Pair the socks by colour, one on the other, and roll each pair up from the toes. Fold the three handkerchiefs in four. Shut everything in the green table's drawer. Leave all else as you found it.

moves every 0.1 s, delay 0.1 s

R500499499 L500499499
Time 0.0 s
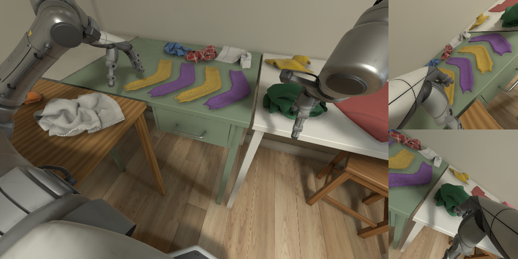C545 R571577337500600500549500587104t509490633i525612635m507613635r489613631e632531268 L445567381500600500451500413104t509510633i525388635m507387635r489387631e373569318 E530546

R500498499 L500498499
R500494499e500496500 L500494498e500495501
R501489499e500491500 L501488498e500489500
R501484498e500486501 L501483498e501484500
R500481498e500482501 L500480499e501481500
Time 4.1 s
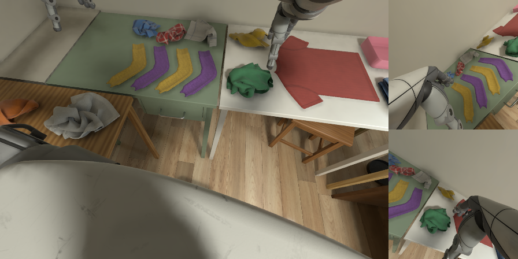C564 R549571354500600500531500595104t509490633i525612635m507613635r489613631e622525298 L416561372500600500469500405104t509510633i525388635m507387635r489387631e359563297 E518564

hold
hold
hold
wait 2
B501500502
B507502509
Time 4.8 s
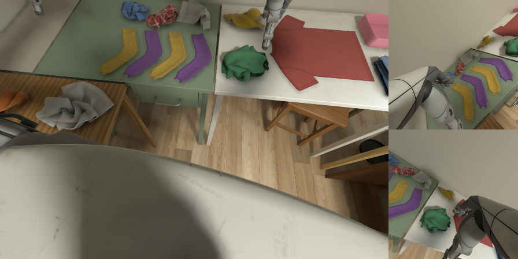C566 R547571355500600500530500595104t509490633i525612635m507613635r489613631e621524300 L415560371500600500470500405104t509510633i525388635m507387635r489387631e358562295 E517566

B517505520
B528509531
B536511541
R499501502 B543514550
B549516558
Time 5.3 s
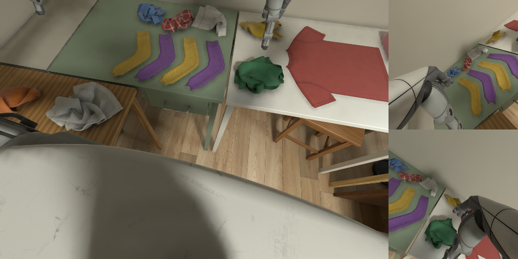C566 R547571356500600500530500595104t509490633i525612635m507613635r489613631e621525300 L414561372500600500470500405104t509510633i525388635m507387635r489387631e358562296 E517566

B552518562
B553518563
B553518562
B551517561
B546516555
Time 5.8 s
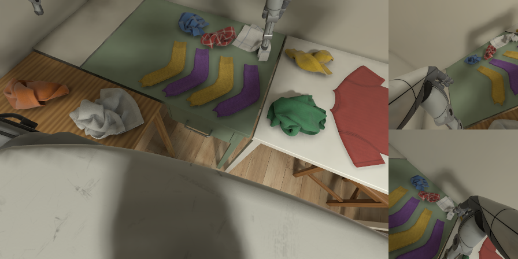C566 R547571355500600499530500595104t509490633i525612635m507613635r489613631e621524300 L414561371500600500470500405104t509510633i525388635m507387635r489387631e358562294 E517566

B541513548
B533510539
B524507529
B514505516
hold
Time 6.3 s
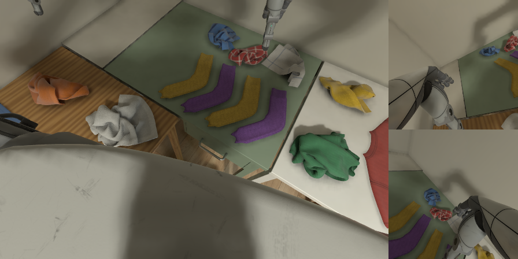C566 R547571354500600499530500595104t509490633i525612635m507613635r489613631e621524299 L415561370500600500470500405104t509510633i525388635m507387635r489387631e358562294 E517566

hold
hold
hold
hold
hold
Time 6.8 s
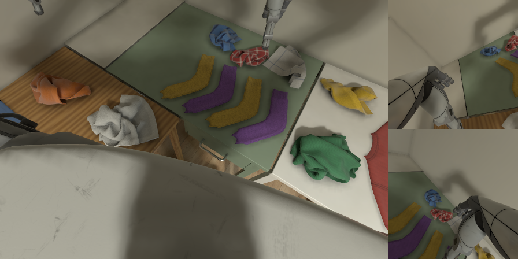C566 R547571355500600500530500595104t509490633i525612635m507613635r489613631e621524300 L415561371500600500470500405104t509510633i525388635m507387635r489387631e358562295 E517566

hold
hold
hold
hold
E499500
E486490
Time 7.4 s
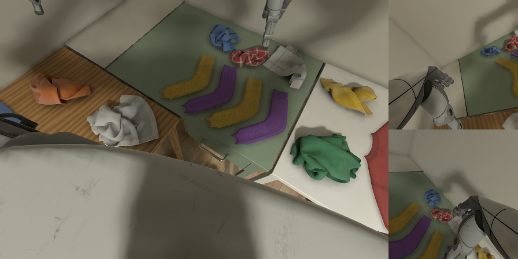C566 R547571355500600500530500595104t509490633i525612635m507613635r489613631e621524300 L415560371500600500470500405104t509510633i525388635m507387635r489387631e358562295 E517566

E462473
E439455
E432450
E448462
hold
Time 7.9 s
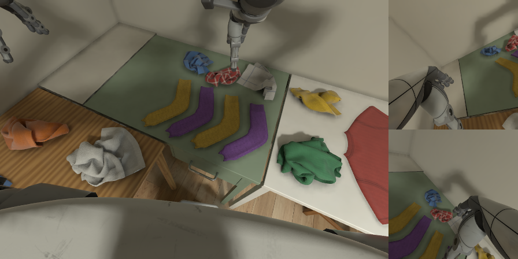C556 R518573360500600500507500600104t509490633i525612635m507613635r489613631e603527323 L386563344500600500493500400104t509510633i525388635m507387635r489387631e348565257 E504556

hold
hold
hold
hold
hold
R494503496500499500500t500501500i500499500m500499500r500499500 L509503507500503500500t500499500i500501500m500501500r500501500
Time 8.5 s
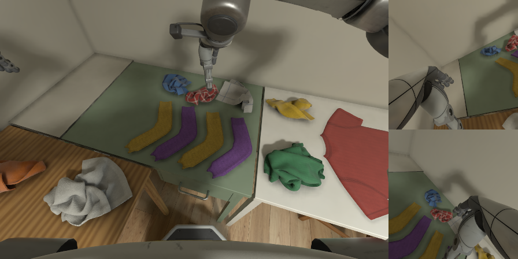C553 R509574360500600500500500600104t509490633i525612635m507613635r489613631e597528329 L378564335500600500500500400104t509510633i525388635m507387635r489387631e347566246 E500553

R486507494500497500500t501504501i500496501m500495500r500496500 L516508517500506500500t501496501i500504501m500505500r500505500
R482510493500496500500t501507500i500493500m500492500r500492500 L520511523500508500500t501493500i500507500m500508500r500508500
R480511493500495500500t501509500i500491500m500490500r500490500 L523513525501510500500t501491500i500509500m500510500r500510500
R478512491500495500500t502510500i500490500m500490500r500490500 L526514526501511500500t502490500i500510500m500510500r500510500
R477513490500495501500t502510500i500490500m500490500r500490500 L527515527501511500500t502490500i500510500m500510500r500510500
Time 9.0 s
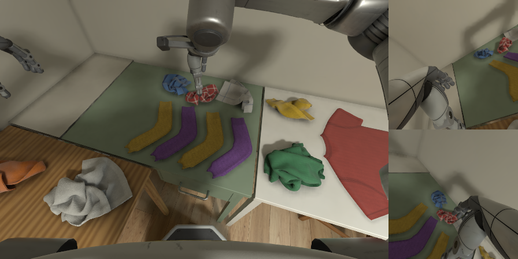C553 R499580357501600500493501600083t511501634i525601636m506601635r489601631e589530333 L389570347500600499485499401083t511499634i525399635m506399635r489399631e348562255 E500553

R476515491500494501500t502510500i500490500m500490500r500490500 L528517528501512499500t502490500i500510500m500510500r500510500e508509531
R475516491500494500500t502510500i500490500m500490500r500490500 L530519529501513499500t502490500i500510500m500510500r500510500e511517534
R474517491500494500500t502510500i500490500m500489500r500489500 L532520530501514500500t502489500i500510500m500511500r500510500e514519537
R474518491500494501500t502511500i500490500m500489500r500489500 L532521530501514500500t502489500i500511500m500511500r500510500
R475519491501493501500t500503500i500498500m500499500r500494500 L533522529501514499500t500498500i500502500m500501500r500506500
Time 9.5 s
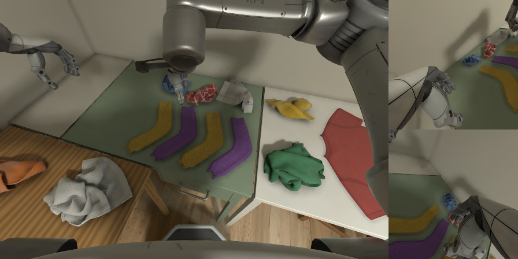C553 R485589352501600499482501598050t513517634i525584636m506584635r489584631e577536336 L404581363500600499462499408049t513482634i525416636m506417635r489415631e354569272 E500553

R475519491501493501500t501515498i499492499m500496499r500495500 L534523527501515499500t501486498i499508499m500504499r500505500
R474520491500493500500t500499500i500497500m500497500r500498500 L535524526502516500500t500501500i500503500m500503500r500502500
R474521492500493500500t500500501i500497500m500495500r500498500 L535525526502516500500t500499501i500503500m500505500r500502500
R476523493500492501500t500504500i500497500m500499500 L534526524501516500500t500494500i500504500m500502500
R477523493500492501500t502520496i499489498m500496499 L534526522501516500500t502478496i499512498m500504499
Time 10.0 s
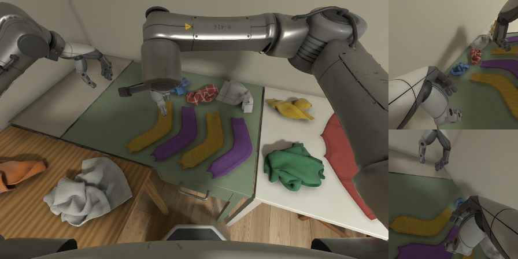C553 R471601348501600500469501595039t514523634i524578635m506579635r489579631e565543338 L421595377500600499437499422038t514476634i524422635m506421635r489420631e365578289 E500553

R478523493500493501500t499500500i501500500m500500501 L534527520501516499500t500499500i501500500m500501500
R478524494501493501500m500500501e484521500 L533528518501516499500t498509501i501495500m500499500
R479524495501493501500i501506501 L532528515501516500500i501493501m500498501
R481524495500493501500 L531527513501516500500
R483524496500493501500 L530528511501515500500
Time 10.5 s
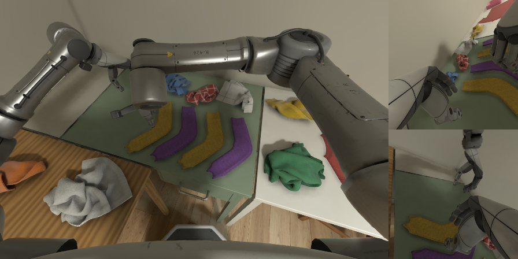C553 R459614346500600500456500590039t514523634i525578635m506579636r489579631e556552338 L438610387500600499417500444039t514477634i525422635m506421635r489420631e377585301 E500553

R484524497500493500500 L529527510501515500500
R485524497500493500500 L527527507501515500500
R486523498501493501500 L526526505500514500500
R488523498501493501500 L525525503500513500500
R489521499500494501500 L524524502501513500500
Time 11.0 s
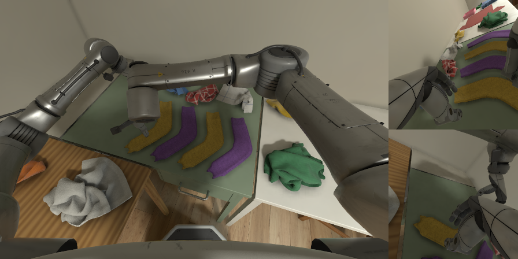C553 R451627345501600500445500584039t514523634i525578635m506579636r489579631e550559336 L452625391500600499405500468040t514477634i525421635m506421636r489420631e389590309 E500553

R491520499500495501500e495518496 L522523501501512500500
R492519500500495501500 L520522500500511500500
R493519500500495500500 L518521498500511500500
R494517500500495500500 L517519497501510500500
R495515499501496501500 L515516497501508500500
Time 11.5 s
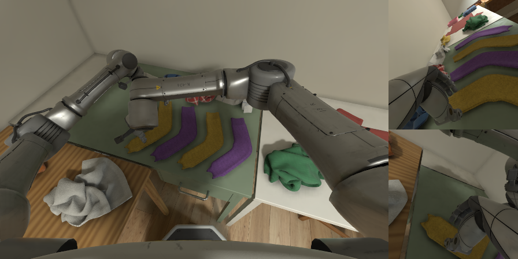C553 R446638345501600499437501578039t514523634i525578635m506579636r489579631e547566335 L462638391500600500401500489040t514477634i525421635m506421636r489420631e399593313 E500553

R496513499501497501500 L513514497500507500500
R498507500500498500500 L508507498
L503502498
hold
hold
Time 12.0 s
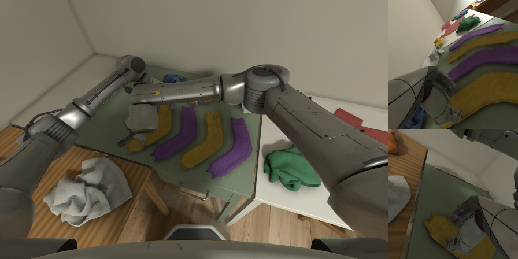C553 R445642346501600500435501576039t514523634i525578635m506579636r489579631e546568334 L465642391500600500400500495040t514477634i525421635m506421636r489420631e402594314 E500553

hold
hold
R502498498 L501498499
L501497498
hold
hold
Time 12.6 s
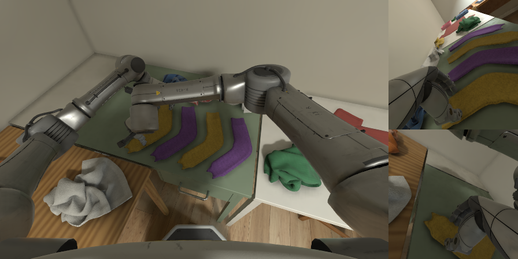C553 R445642345500600500435500576039t514523634i525578635m506579636r489579631e546568334 L465641390500600500400500495040t514477634i525421635m506421636r489420631e402594314 E500553

L501499499500501500500
hold
R501500499 L501500499
R501502499 L501502499
R500505500 L501505499
R500507500 L501507499
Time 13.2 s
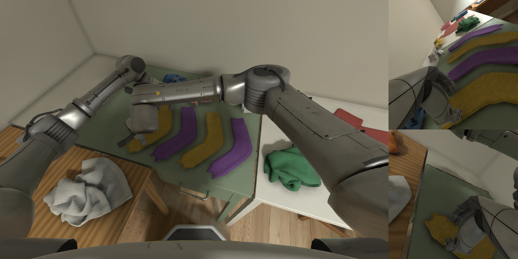C553 R445642345500600500435500576039t514523634i525578635m506579636r489579631e546569334 L465642391500600500400500496040t514477634i525421635m506421636r489420631e402595314 E500553

R500507500 L500507499
R500507500 L500507499
R500506500 L500506499
R500505500 L501505499
R500503500 L501503499
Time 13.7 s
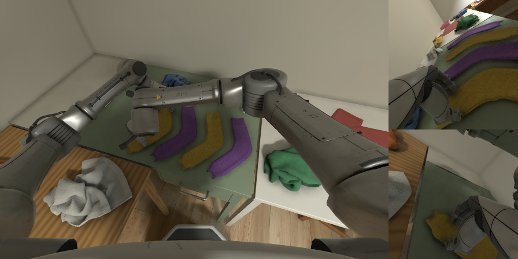C553 R444647346501600500435501576039t514523634i525578635m506579636r489579631e545571333 L465647391501600500400500496040t514477634i525421635m506421636r489420631e403596314 E500553

hold
Rm500501500 L500501499
R501501499
Ri500501500m500502500
Ri500502500
Rt501504500i500497500m500497500r500496500 Lt501496500i500503500m500504500r500504500
Rt501505500i500496500m500496500r500495500 Lt501495500i500505500m500505500r500505500
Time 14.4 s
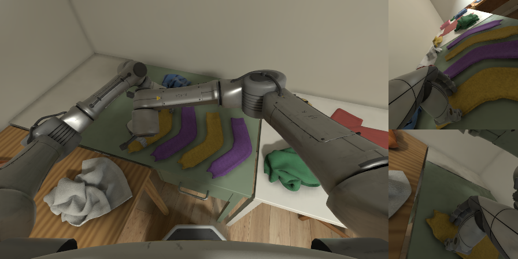C553 R444647347500600500435500576038t514524634i525578635m506578635r489578631e545572333 L465647391501600500400501496038t514477634i525422635m506422635r489422631e403596314 E500553

Rm500496500r500495500 Lt501495500m500505500r500505500
Rt501504500i500496500m500496500r500495500 Lt501496500i500505500m500505500r500505500
Rt501504500i500496500m500496500r500495500 Lt501497500i500505500m500505500r500505500
R501501498500500500500i500496500m500496500r500495500 Lt501497500i500505500m500505500r500505500
Rt501504500i500496500m500496500r500495500 Lt501496500i500505500m500505500r500505500
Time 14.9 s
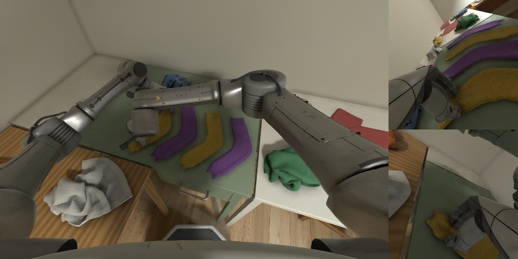C553 R444647347500600500435500576025t515530634i525572635m506571635r489569631e545572333 L465647391501600500400501496024t515470634i525430635m506431635r489430631e403596314 E500553

Ri500496500m500496500r500495500 Li500505500m500505500r500505500
Rt501504500i500496500m500496500r500495500 Lt501496500i500505500m500505500r500505500
Rt501504500i500496500m500496500r500495500 Lt501496500i500505500m500505500r500505500
Rt501504500i500496500m500496500r500495500 Lt501496500i500505500m500505500r500505500
Rt501504500i500496500m500496500r500495500 Lt501496500i500505500m500505500r500505500
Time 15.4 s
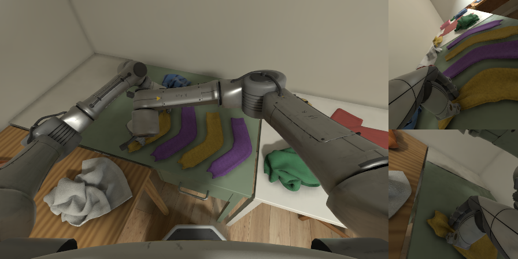C553 R444647347500600500435500576013t516536634i525566635m506565635r489561632e545572333 L465647391501600500400501496011t516465634i525437636m506439635r489438631e403596314 E500553

Rt501504500i500496500m500496500r500494500 Lt501496500i500505500m500505500r500505500
Rt501504500i500496500m500496500r500494500 Lt501496500i500506500m500505500r500505500
Rt501504500i500496500m500496500r500494500 Lt501495500i500506500m500505500r500506500
Rt501504500i500496500m500496500r500495500 Lt501495500i500506499m500505500r500506500
Rt501504500i500496500m500496500 L500501499t501494500i499505499m500505500
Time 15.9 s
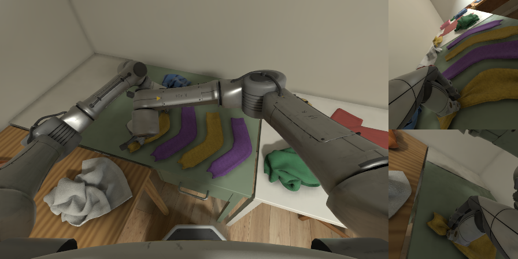C553 R444647347500600500435500576002t517541634i525560635m506559635r489553632e545572333 L465647391501600500400501496001t516462635i526445636m507445636r489447632e403596314 E500553

Rt501505500i500496500m500495500 Lt501491497i498506498m500503498
R501501499t501505500i500495500m500495500 Lt503475490i496514494m499508495
Ri500495500m500494500 Lt505461481i494521489m499512493
Rt500502499i499494499m500499499 Lt506458478i493524488m499514493
Rt502519493i497491496m500494497 Lt506458479i493523488
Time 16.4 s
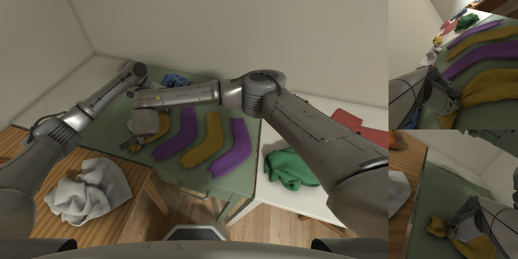C553 R444647347500600500435500576000t517540636i526555636m507555636r489551632e545571333 L465647391501600500400501496000t517460635i526446636m507446636r489449632e403596314 E500553

Rt504534486i496484493m499490495 Lt506459479
Rt506545477i494478488m499486493 Lt505459479
Rt506543477i493478489 Lt505460479m501510494
Rt506541478i492481491 Lt505460479
Rt506541478i493480490 Lt505460479
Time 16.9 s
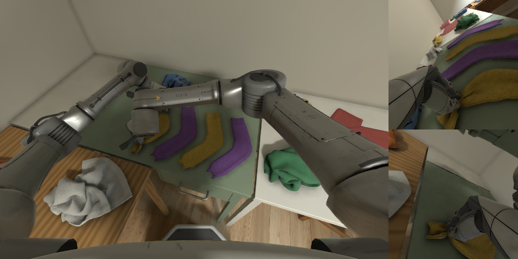C553 R444647347500600500435500576000t517544635i525553635m509556636r489551632e545571333 L465647391500600500400500496000t517459635i526446636m506448635r489449632e403596314 E500553

Rt506541478 Lt505460479
Rt506541477i494479489 Lt505460479
Rt506541477 Lt505460479
R501495498t506541478 L501494499t505460479
R502484498t506541478 L501483499t505460479
R502474498t506541478 L502474499t505460479
R503471498t506541477e506487504 L504470498t505460479
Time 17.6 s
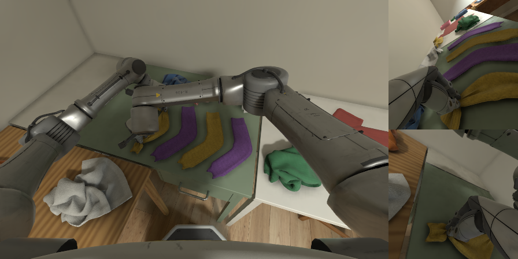C553 R445641346500600500435500576000t517545635i525553635m509556636r489551632e546568334 L465641391500600500400500496000t517459635i526446636m506448635r489449632e402594314 E500553

R505474497t506541477 L505473497t505460479
R506477498t506541477 L505476497t505460479
R506481498t506541478 L506480498t505460479
R506484497t506541478 L507484498t505460479
R509488496t506541477 L510488496t505460479
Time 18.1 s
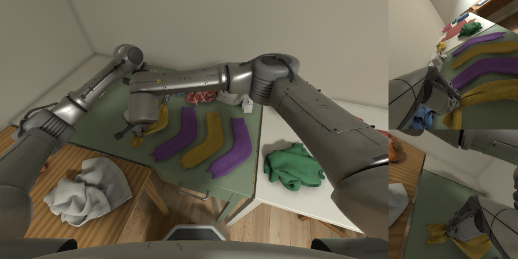C553 R447630345500600500435500576000t517545635i525553635m509557636r489551632e549561336 L468630390500600500400500496000t517459635i526446636m506448635r489449632e401590316 E500553

R515491495t506541477 L515492494t505460479
R522493493t506541477 L522494492t505460479
R529495490t506541477 L530494490t505460479
R536495488t506541477 L537494488t505460479
R541495487t506541477e537500499 L543495487t505460479
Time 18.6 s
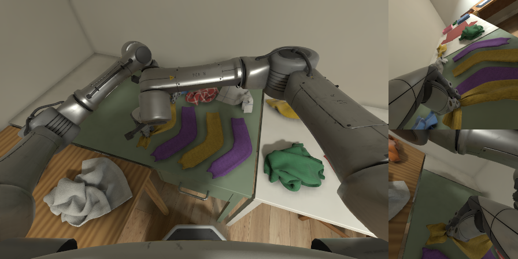C553 R459627342500600500435500576000t517545635i525553635m509556636r489551632e561558337 L481627386500600500400500496000t517459635i526446636m506448635r489449632e406591318 E500553

R543496487t506541477e539501497 L544496486t505460479
R543497486t506541477e540497496 L544496486t505460479
R540498487t506541477 L541497486t505460479
R536499488t506541477 L537497488t505460479
R532499489t506541477 L532499490t505460479
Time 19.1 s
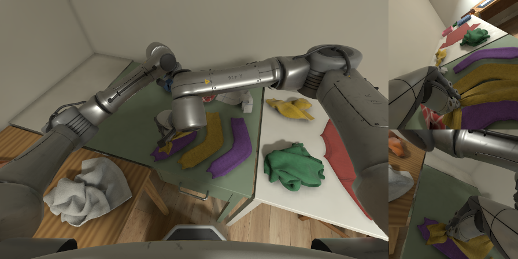C553 R480625335500600501435499576000t517545635i525553635m509556636r489551632e580557335 L502625379500600500400500496000t517459635i526446636m506448635r489449632e417593321 E500553

R528501491t506541477 L528501491t505460479
R524503492t506541477 L524503491501501500500t505460479
R522506492t506541477 L522505492t505460479
R521508492499501500500t506541477 L521507492500501499500t505460479
R519509493t506541477 L520509493t505460479
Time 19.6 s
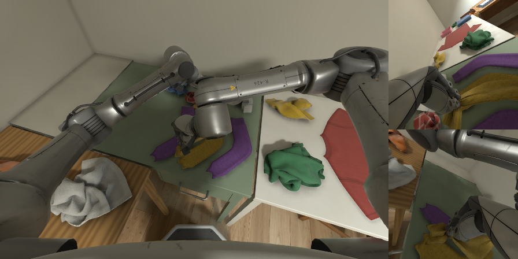C553 R493628331500600500435500576000t517545635i525553635m509556636r489551632e593557331 L515627376500600500400500497000t517459635i526446636m506448635r489449632e425595322 E500553

R518511494500501499500t506541477 L518511493500501500500t505460479
R516512494t506541477 L516512494t505460479
R512510495t506541477 L512509495t505460479
Rt506541477 L506504497t505460479
Rt506541477 L501500498t505460479
